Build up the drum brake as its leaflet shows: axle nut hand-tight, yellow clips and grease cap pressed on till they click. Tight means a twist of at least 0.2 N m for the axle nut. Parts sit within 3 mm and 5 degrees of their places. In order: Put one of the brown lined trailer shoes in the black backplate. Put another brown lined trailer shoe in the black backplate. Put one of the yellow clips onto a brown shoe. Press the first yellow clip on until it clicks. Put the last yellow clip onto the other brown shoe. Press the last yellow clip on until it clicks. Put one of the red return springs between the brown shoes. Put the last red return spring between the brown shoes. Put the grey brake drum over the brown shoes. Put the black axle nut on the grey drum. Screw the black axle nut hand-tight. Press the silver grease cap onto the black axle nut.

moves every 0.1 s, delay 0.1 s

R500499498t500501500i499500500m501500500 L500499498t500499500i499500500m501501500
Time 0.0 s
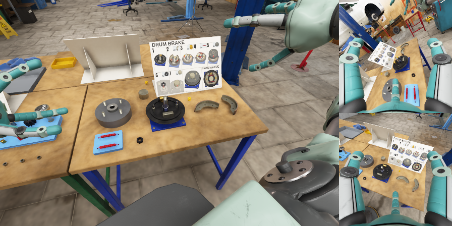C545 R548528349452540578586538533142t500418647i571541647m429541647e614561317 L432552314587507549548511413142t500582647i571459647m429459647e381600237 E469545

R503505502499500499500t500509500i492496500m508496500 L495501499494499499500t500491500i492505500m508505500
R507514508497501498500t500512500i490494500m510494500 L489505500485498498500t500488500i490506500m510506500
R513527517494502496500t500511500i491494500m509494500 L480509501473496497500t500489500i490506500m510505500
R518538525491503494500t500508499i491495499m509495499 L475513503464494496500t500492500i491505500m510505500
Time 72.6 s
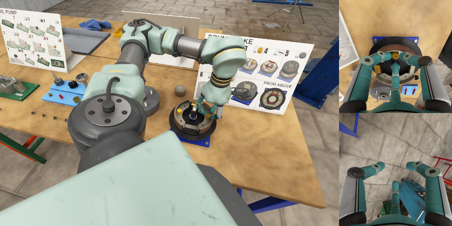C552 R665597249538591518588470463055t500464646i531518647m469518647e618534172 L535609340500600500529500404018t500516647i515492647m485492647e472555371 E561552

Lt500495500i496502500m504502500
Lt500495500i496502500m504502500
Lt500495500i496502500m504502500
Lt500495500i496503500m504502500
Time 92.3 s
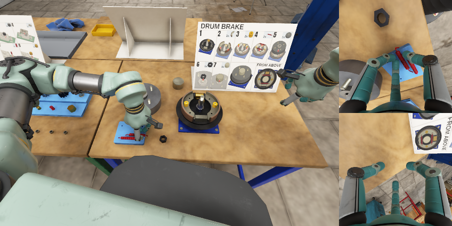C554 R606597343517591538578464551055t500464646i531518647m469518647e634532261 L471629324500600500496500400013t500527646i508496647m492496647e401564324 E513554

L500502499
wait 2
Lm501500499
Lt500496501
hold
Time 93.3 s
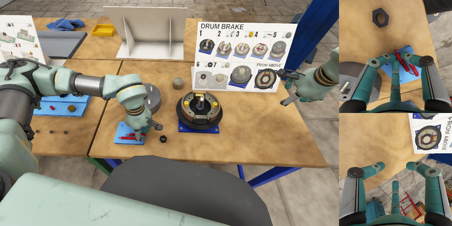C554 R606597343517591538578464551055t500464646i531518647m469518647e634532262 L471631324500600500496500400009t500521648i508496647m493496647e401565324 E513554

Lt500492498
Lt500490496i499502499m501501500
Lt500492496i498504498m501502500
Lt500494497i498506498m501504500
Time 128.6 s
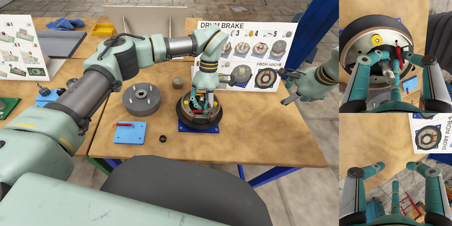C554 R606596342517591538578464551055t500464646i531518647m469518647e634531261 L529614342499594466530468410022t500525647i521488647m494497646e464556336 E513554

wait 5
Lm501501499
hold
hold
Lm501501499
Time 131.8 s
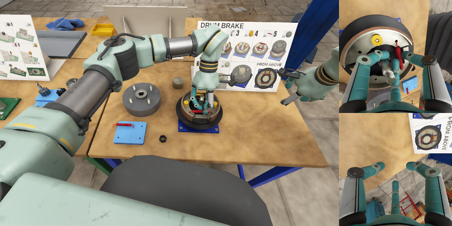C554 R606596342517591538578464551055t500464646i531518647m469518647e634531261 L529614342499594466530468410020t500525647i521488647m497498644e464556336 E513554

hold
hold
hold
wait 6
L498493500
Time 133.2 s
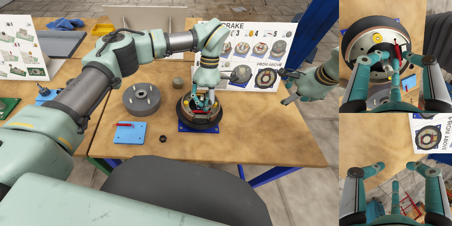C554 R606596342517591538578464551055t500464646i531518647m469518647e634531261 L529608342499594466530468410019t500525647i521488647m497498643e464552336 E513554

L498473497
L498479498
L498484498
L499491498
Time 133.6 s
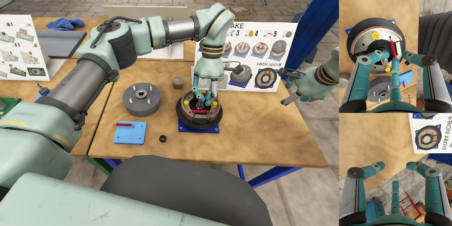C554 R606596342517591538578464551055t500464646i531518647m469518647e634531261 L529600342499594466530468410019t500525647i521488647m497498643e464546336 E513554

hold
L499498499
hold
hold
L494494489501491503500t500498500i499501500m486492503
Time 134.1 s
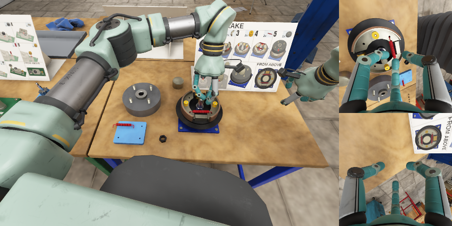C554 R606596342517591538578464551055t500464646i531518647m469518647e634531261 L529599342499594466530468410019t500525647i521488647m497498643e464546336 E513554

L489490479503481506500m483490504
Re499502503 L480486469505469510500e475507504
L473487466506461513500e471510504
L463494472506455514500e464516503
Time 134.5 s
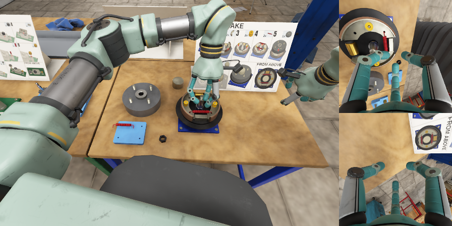C554 R606596342517591538578464551055t500464646i531518647m469518647e634531261 L524595333499596471559477423030t500523647i520488647m481489647e456547338 E513554

L455504482506452513500e459519502
L449511493506451512500e452524499
L445518498506451512500
L444519500506451511500
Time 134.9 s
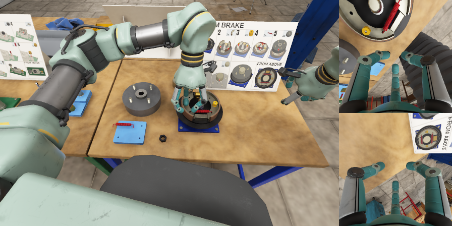C554 R606596342517591538578464551055t500464646i531518647m469518647e634531261 L508598330499597478595493469030t500523647i520488647m480489647e439555338 E513554

L444520501506451510500
L444520501506451509500
L444520501506451508500
L444520501506451507500
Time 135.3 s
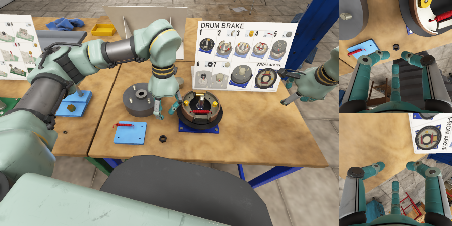C554 R606596342517591538578464551055t500464646i531518647m469518647e634532261 L488606330500599485596505529030t500523647i520488647m480489647e420563333 E513554

L444520501506451507500
L444520501506450506500
L445520501506451505500
L447519501506452503500
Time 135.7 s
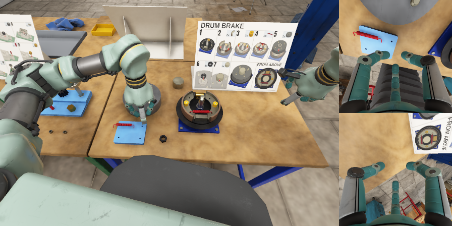C554 R606596343517591538578464551055t500464646i531518647m469518647e634532261 L469614331500600492561506579030t500523647i520488647m480489647e401570323 E513554

L450518501506456503500
L457515501505461502500
L465513501504468501500
L477512500503478500500
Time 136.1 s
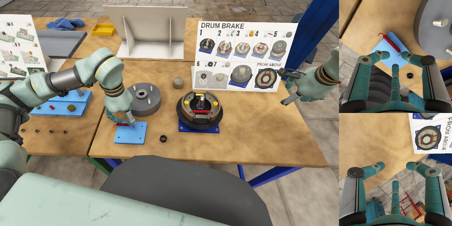C554 R606596343517591538578464551055t500464646i531518647m469518647e634532261 L453620332500600498515502599030t500523647i520488647m480489647e387574311 E513554

L488512500502487501500
L496509499
hold
L500500499
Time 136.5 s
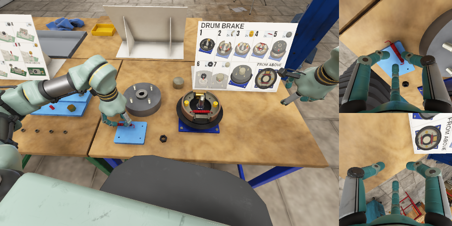C554 R606596343517591538578464551055t500464646i531518647m469518647e634532261 L450624332499600500504500600030t500523647i520488647m480489647e385576308 E513554

hold
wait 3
L501499499
hold
L501499499
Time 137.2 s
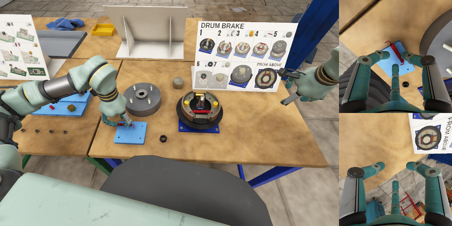C554 R606596343517591538578464551055t500464646i531518647m469518647e634532261 L450624332499600500504500600030t500523647i520488647m480489647e385576308 E513554

hold
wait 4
L502505499500500499500
L504511499
L503515499
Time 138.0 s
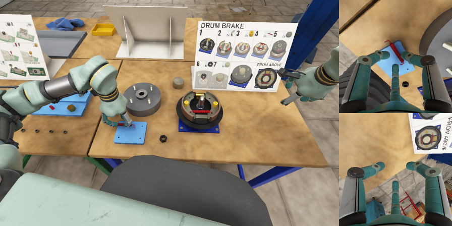C554 R606596343517591538578464551055t500464646i531518647m469518647e634532261 L450625332500600500504500600030t500523647i520488647m480489647e386577308 E513554

L501514500
L499509501
L498505502
L498502503
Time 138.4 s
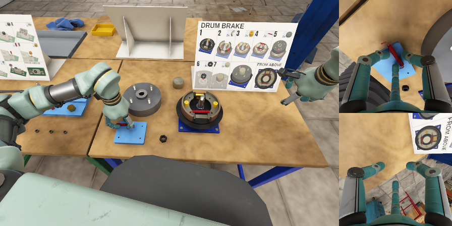C554 R606596343517591538578464551055t500464646i531518647m469518647e634532261 L451629333500600500504500600030t500523647i520488647m480489647e386579307 E513554

L497500504
L497499505
L496499506
L496499506
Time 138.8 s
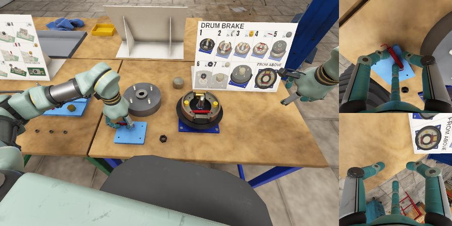C554 R606596343517591538578464551055t500464646i531518647m469518647e634532261 L450630334500600500504500600030t500523647i520488647m481488647e386579307 E513554

L496499505
hold
Lm499500500
hold
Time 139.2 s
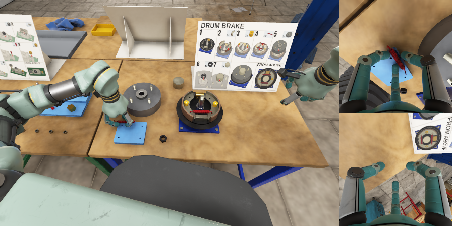C554 R606596343517591538578464551055t500464646i531518647m469518647e634532261 L449630336500600500504500600030t500523647i520488647m481488647e385579307 E513554

hold
hold
hold
L503499498
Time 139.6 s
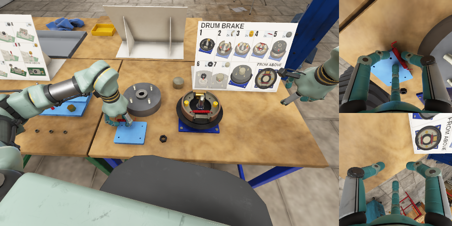C554 R606596343517591538578464551055t500464646i531518647m469518647e634532261 L449630336500600500504500600031t500523647i520489647m480488647e385579307 E513554

L505498496
L505498494
L503498493
L501498493
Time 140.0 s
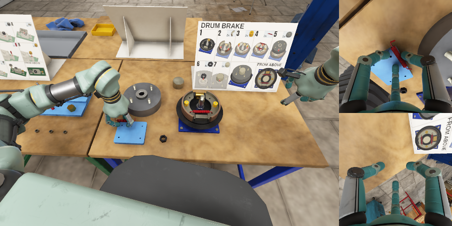C554 R606596343517591538578464551055t500464646i531518647m469518647e634532261 L450630335500600500504500600031t500523647i520489647m480488647e386579307 E513554

L501498493
L500498493
L500499493
L500500493
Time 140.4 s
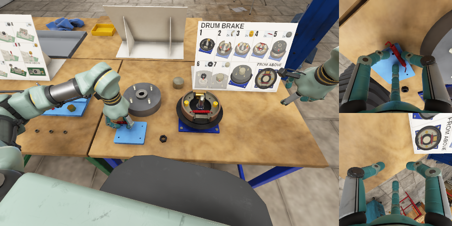C554 R606596343517591538578464551055t500464646i531518647m469518647e634532261 L451630333500600500504500600031t500523647i520489647m480488647e386579307 E513554

L500501494
hold
hold
hold
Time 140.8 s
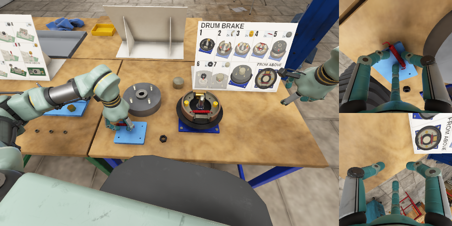C554 R606596343517591538578464551055t500464646i531518647m469518647e634532261 L451630331500600500504500600031t500523647i520489647m480489647e385580306 E513554

Lt500495500i496502500m504502500
Li495502500m505502500
Lt500495500i495502500m505503500
Lt500495500i495503500m505503500
Lt500495500i495503500m505503500
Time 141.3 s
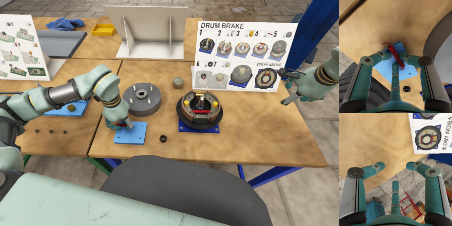C554 R606596343517591538578464551055t500464646i531518647m469518647e634532261 L451630331500600500504500600020t500518647i516491647m484491647e385580306 E513554

Lt500494500i495503500m505503500
Lt500500499i495503499m505503499
Li494504499m506504499
Lm506504499
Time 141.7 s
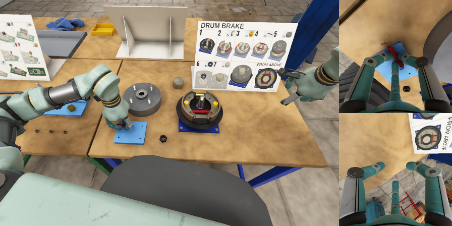C554 R606596343517591538578464551055t500464646i531518647m469518647e634532262 L451630331500600500504500600013t500517647i511492647m489492647e385579307 E513554

Li495504500m505504500
Li495504500m505504500
Li499502499m501502499
Lt500494498i495504496m505504496
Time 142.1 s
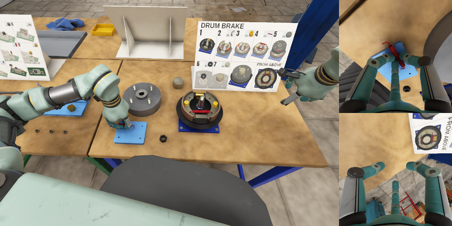C554 R606596343517591538578464551055t500464646i531518647m469518647e634532262 L451630331500600500504500600008t500519647i507495648m493495648e385579307 E513554

Lt500491496i491506493m509506493
Lt500489495i489507492m511507492
Li490507493m510507493
hold
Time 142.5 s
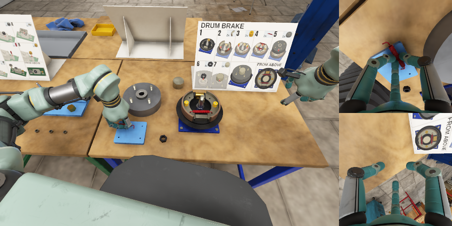C554 R606596343517591538578464551055t500464646i531518647m469518647e634532262 L451630331500600500504500600005t500518647i506496646m494496646e385580306 E513554

hold
L500497499
L500495499
L500495499
Lt500495498i495503497m506504497
hold
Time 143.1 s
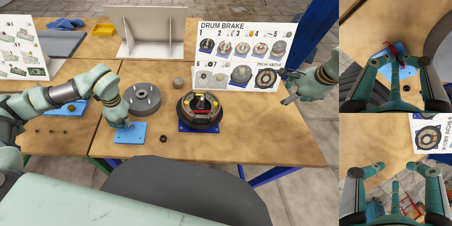C554 R606596343517591538578464551055t500464646i531518647m469518647e634532261 L451629331500600500504500600004t500516646i506496646m494496646e385579307 E513554

L499498499
hold
hold
hold
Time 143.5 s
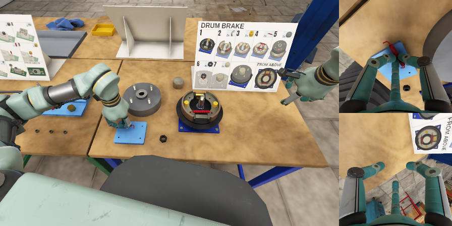C554 R606596343517591538578464551055t500464646i531518647m469518647e634532261 L451629331500600500504500600004t500515646i506496646m494496646e385579307 E513554

L498499502
L497499505
L495499507
L495499507
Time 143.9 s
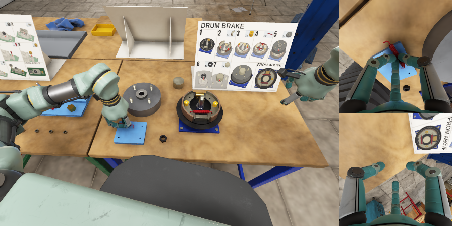C554 R606596343517591538578464551055t500464646i531518647m469518647e634532261 L450629333500600500504500600004t500515646i506496646m494496646e385578307 E513554

L495499507
L496499507
L497499504
hold
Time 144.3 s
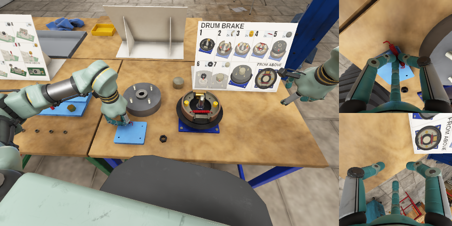C554 R606596343517591538578464551055t500464646i531518647m469518647e634532261 L448629335500600500504500600004t500515646i506496646m494496646e385578307 E513554

hold
hold
L500500499
Lt500499499i499501498m501501498
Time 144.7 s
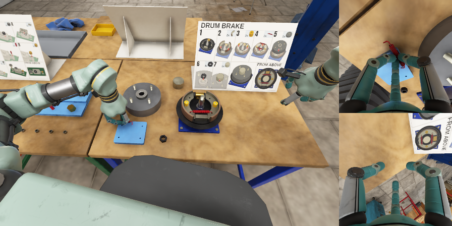C554 R606596343517591538578464551055t500464646i531518647m469518647e634532261 L448629336500600500504500600004t500515646i506496646m494496646e384578306 E513554

Lt500504500i507496500m493496500
Lt500507501i512493501m487493501
Lt500507501i512493501m488493501
Lt500504501
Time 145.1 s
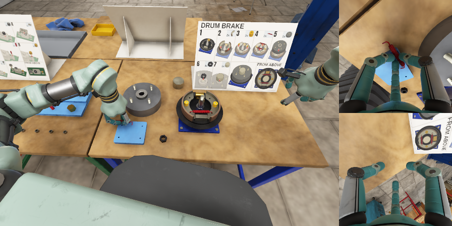C554 R606596343517591538578464551055t500464646i531518647m469518647e634532261 L448629336500600500504500600019t500520646i514492646m486492646e385578306 E513554

L499499499m496498500
hold
hold
L500499499
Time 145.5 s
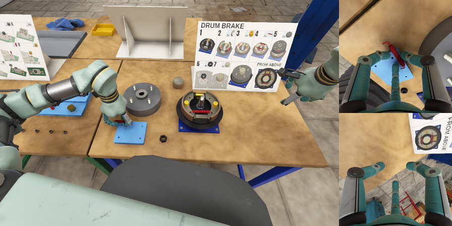C554 R606596343517591538578464551055t500464646i531518647m469518647e634532261 L448629336500600500504500600029t500523647i520489646m481489646e384578306 E513554

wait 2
L500499500495500500500t500498499i498501499m502501499
L500500501491500500500t500494498i494503498m506504498
L500501503487500500500t500498500i499501500m502501500
L501502503486500501500t500497499i496502499m504502499
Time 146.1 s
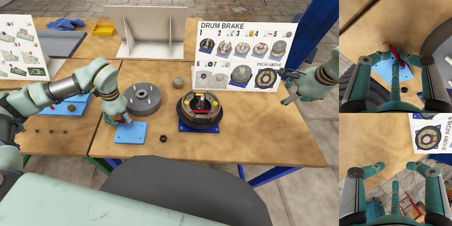C554 R606596343517591538578464551055t500464646i531518647m469518647e634532261 L448630336500600491504509600022t500519646i516491645m484491645e386578308 E513554

L501501502488500501500t500502501i502499501m498498501
L501501501491500501500
L500499500495500500500
hold
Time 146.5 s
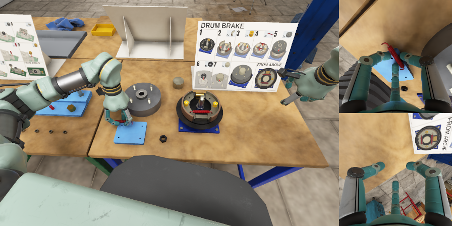C554 R606596343517591538578464551055t500464646i531518647m469518647e634532261 L448630336499598478504522598025t500521646i518490646m483490646e389577311 E513554

hold
L499499499
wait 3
Lt500495500i497502500m503502500
hold
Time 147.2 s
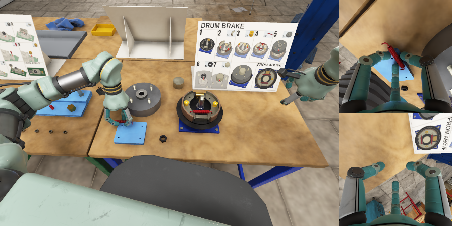C554 R606596343517591538578464551055t500464646i531518647m469518647e634532261 L448630336499598478504522597024t500520647i518490646m483490646e389577311 E513554

Lt500495500i497502500m503502500
Lt500499500i497502500m504502500
Lt500500499i496502500m504503500
Lm504503500
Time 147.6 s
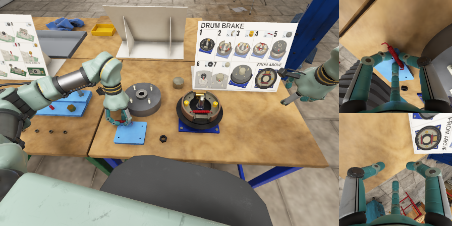C554 R606596343517591538578464551055t500464646i531518647m469518647e634532261 L448630336499598478504522597017t500517647i514492646m487491647e389577311 E513554

Li496502500m504503500
Lt500500501i496503500m504503500
Li496503500m505504500
Li496503500m505504500
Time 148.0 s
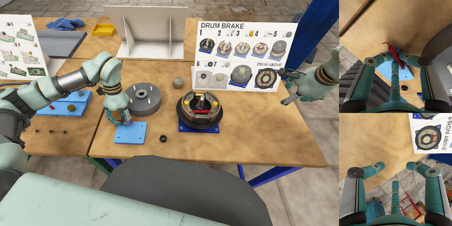C554 R606596343517591538578464551055t500464646i531518647m469518647e634532261 L448630337500598478504522597013t500519648i510493647m490493647e389577312 E513554

Lt500499499i495503499m505504499
Li495504500m505504499
Lt500497498i497503499m503503498
Lt500493498i496503497m505504497
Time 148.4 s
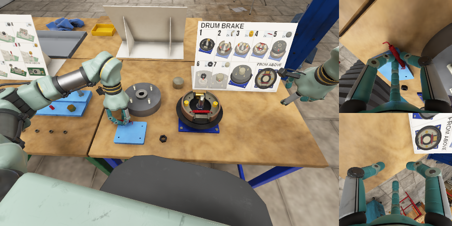C554 R606596343517591538578464551055t500464646i531518647m469518647e634532262 L448630337500598478504522597009t500520647i507495648m493495648e389577312 E513554

Lt500490496i492506493m510507493
Lt500488495i489507492m512508492
hold
hold
L499496499
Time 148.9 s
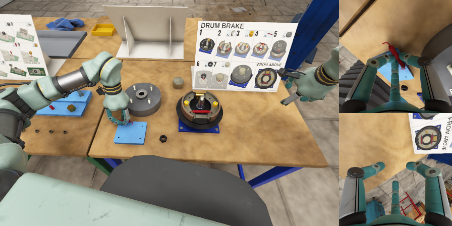C554 R606596343517591538578464551055t500464646i531518647m469518647e634532261 L448630337499598478504522597006t500518647i506495646m494495647e389577311 E513554

L499493499
L500492499
hold
hold
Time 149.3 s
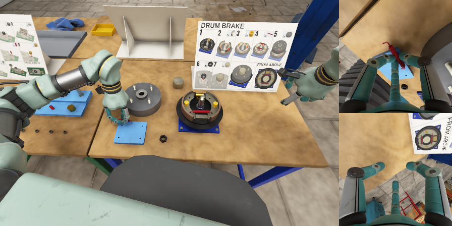C554 R606596343517591538578464551055t500464646i531518647m469518647e634532261 L448628337499598478504522597006t500518647i506495646m495495647e389576312 E513554

hold
L500491500
L499482502502500500500
L499470508505500500500
L499463514508500500500
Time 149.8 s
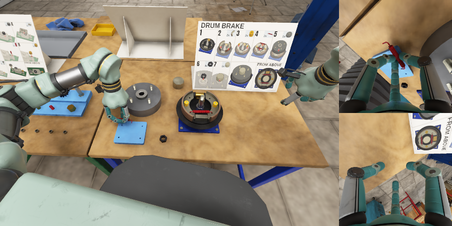C554 R606596343517591538578464551055t500464646i531518647m469518647e634532261 L448625337499598479504521598006t500518647i506495646m495495647e389573313 E513554

L501457520509500500500
L504455523511500499500
L514457524512500499500e511475516
L525464523513500499500e519478520
